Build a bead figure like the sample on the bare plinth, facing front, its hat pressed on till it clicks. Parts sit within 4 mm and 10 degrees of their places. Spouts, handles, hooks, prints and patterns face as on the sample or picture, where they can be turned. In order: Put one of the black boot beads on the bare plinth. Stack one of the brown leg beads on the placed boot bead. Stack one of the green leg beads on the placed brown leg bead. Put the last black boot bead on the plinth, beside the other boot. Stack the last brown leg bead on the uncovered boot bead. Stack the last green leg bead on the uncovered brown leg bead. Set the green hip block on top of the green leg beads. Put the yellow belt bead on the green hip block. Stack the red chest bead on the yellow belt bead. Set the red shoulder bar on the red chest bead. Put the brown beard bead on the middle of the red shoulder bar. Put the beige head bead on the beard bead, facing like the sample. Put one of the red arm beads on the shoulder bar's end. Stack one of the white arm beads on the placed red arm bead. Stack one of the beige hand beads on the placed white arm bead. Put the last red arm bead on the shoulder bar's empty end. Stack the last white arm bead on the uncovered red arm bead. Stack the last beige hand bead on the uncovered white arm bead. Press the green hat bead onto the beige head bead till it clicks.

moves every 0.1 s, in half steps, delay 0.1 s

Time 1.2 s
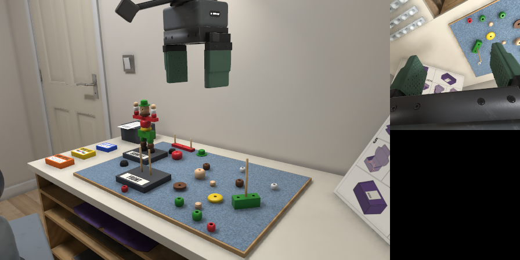C516 R501513362500600500441500580094e419472343

hold
B503500506
B509500520
B518501539
B524501553
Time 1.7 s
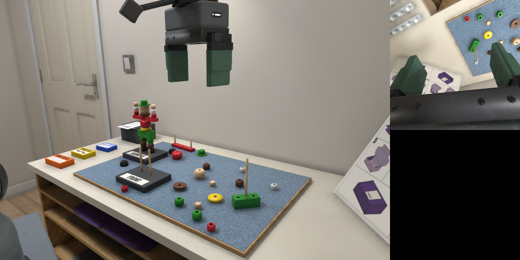C516 R502513370500600500436500577094e421472347

R502500504 B527501559
R499500501 B527501558
B524501551
B517501535
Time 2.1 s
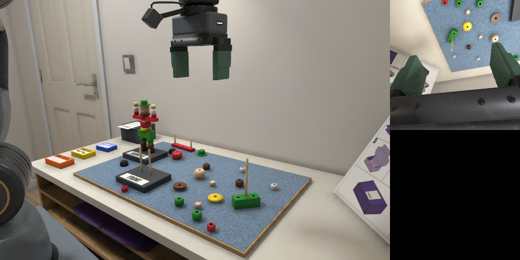C516 R502513396500600500424500565094e427472358

B508500516
R501498496
hold
R500500500
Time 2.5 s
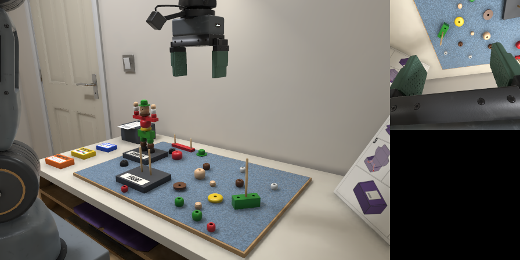C516 R502513399500600500422500562094e428472360

hold
hold
R489506512496492502500
R476516527493482505460
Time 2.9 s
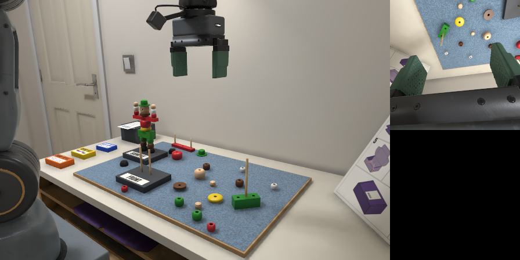C516 R501513400499600499421500561094e428472360

R457532545488472508460
R445548558483462509460
R440558564481458509500
R440562564481458509460
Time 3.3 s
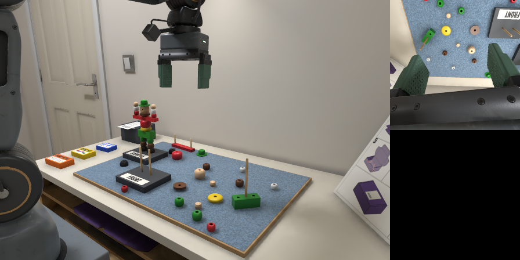C516 R490523412495599486407501538077e429473364

R441560563481458507500
R442560564480458504500
R441562565480458504500
R444562562479458502500
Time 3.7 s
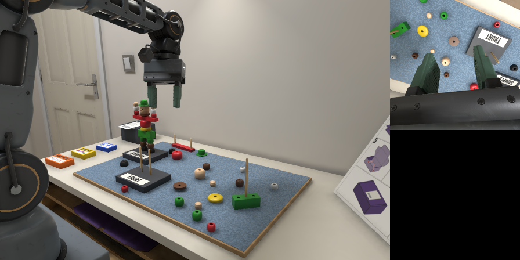C516 R477537426499595469400500506046e431474373

R445564564479458500500
R445564564480460498500
R445564564481458497500
R447562565483458495500
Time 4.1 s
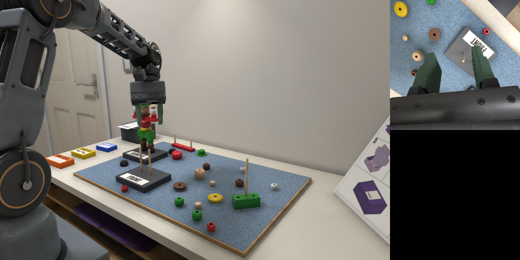C516 R465551440512589456403500474046e431479387

R447562565481460494500
R448564564481460491500
R450564565482458490500
R448564566484458488500
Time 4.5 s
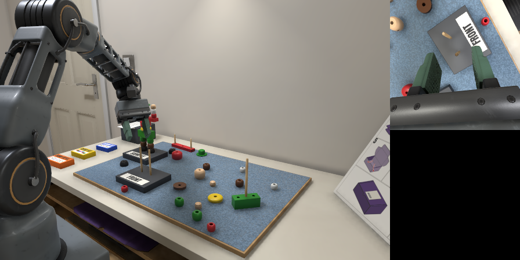C516 R453565455533580450417500445046e427488404

R448564566487460488500
R451564563487460488500
R458558559489464488500
R464552551491470489500
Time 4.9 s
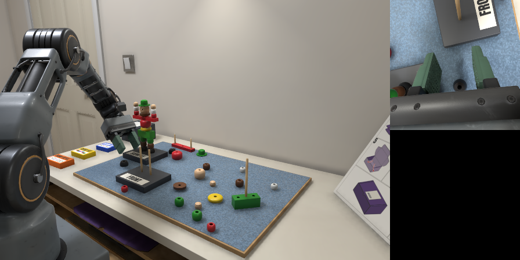C516 R442578469555571455436500423046e418502418

R475536534494480492500
R485522519497488494500
R496510507
hold
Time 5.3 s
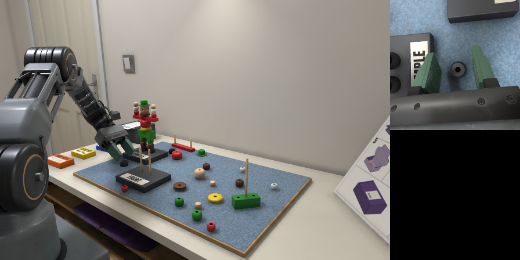C516 R439584474562567459445500417046e414508422

hold
hold
R500508500
R500518500500498500500
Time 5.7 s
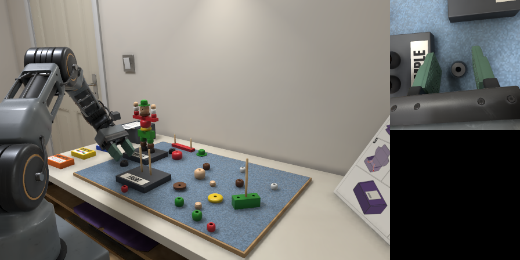C516 R439585474562567459445500417046e414508422

R500520500
R499518499501500501479
R500514500
R501508499500500500500
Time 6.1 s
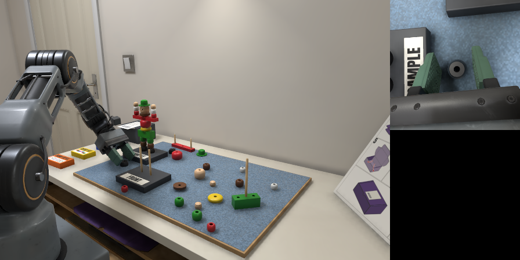C516 R439589474562567460445500416046e414510423

R500504500
hold
R500500500
hold
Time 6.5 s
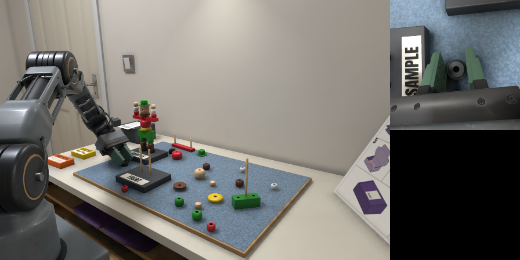C516 R439589474562567460445500416029e414510423

hold
hold
R503482497
R508462491501502499500
R521440473501504499500
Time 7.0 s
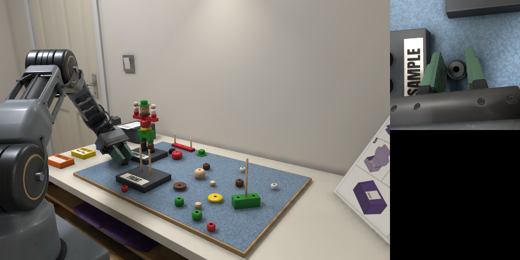C516 R439585473562567460445501417029e415507422

R535426456500506500500
R545424444500506500500
R548430438500506500500
R546442440499508499500
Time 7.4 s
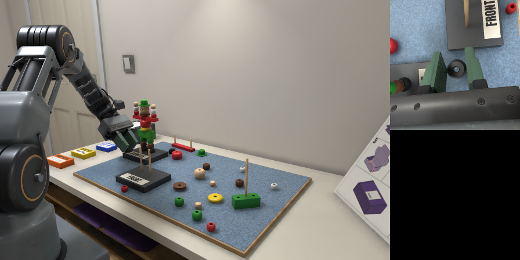C516 R448570462560567458442501419029e419493410

R543454447499508499500
R531468463
R517482478499502501500
R507492490
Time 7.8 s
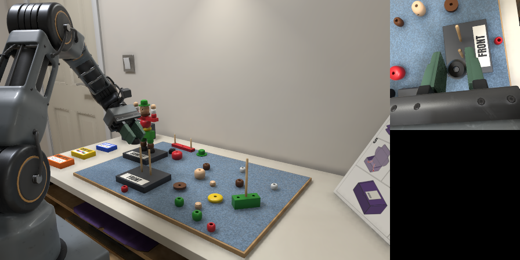C516 R455562453559567455439501421029e422487402

R503498497500502500500
hold
hold
R509502490
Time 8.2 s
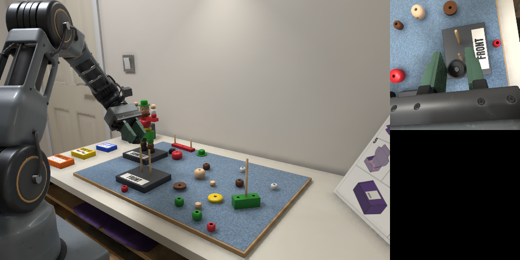C516 R455562452558567454438501422029e422486402

R517504481499500499500
R519504479
R513504485
R508506491
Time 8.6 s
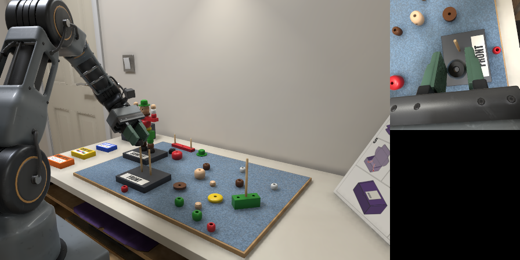C516 R459563449559567454438501422029e424485400

R504508496
R501510499
R500514500
R500522500
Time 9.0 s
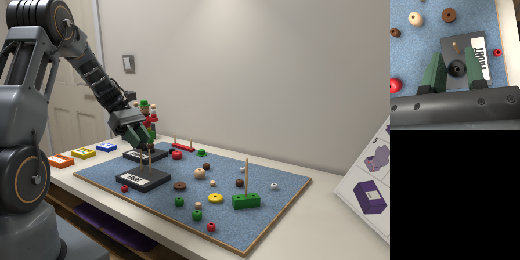C516 R459565448559567454438501422029e424486401

R500532500
R500540500
R500546500
R500548500
